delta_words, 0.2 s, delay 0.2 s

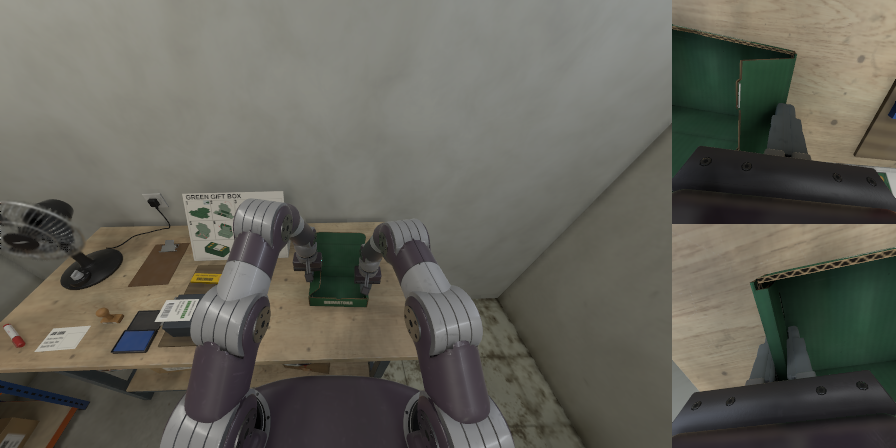R 115 801 471, 0 100 0, -100 0 2, 13. L -97 721 470, 0 100 0, -100 0 1, 0. Base. Camera 818, 0 69 73, 100 0 0

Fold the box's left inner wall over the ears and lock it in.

R left 1 down 2 near 1 tipaway 0 close 9 L right 1 away 1 tipaway 0 B500500500
